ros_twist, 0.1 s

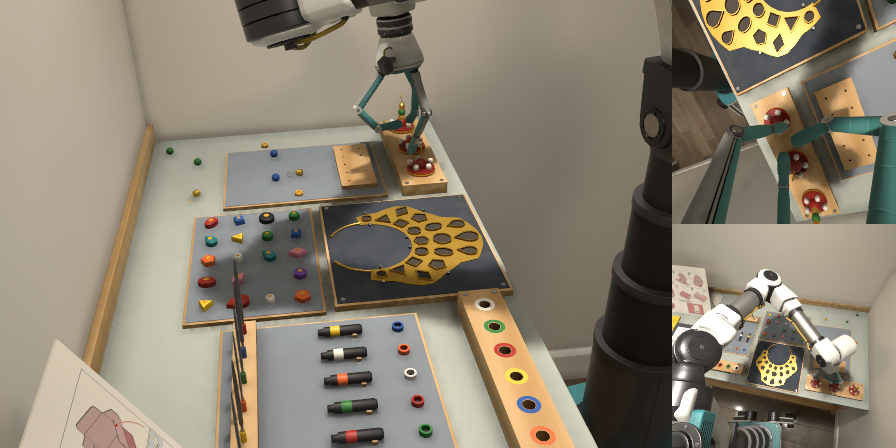R -348 -290 65, 16 8 -98, -88 -43 -18, 9, tips 0 0 199, 13 8 146, -14 8 146. Base. Camera 787 -716 658, -83 21 -53, 27 96 -4

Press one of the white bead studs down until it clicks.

twist: {linear: {x: 0.001, y: -0.001, z: -0.027}, angular: {x: 0.00, y: 0.00, z: 0.00}}
gripper: {position: 0.009}
thumb: {thumb_x: 0.000, thumb_y: 0.000, thumb_z: 0.000}
index: {index_x: 0.000, index_y: 0.000, index_z: 0.000}
middle: {middle_x: 0.000, middle_y: 0.000, middle_z: 0.000}
cmd_vel: {linear: {x: 0.000, y: 0.000}, angular: {z: 0.00}}
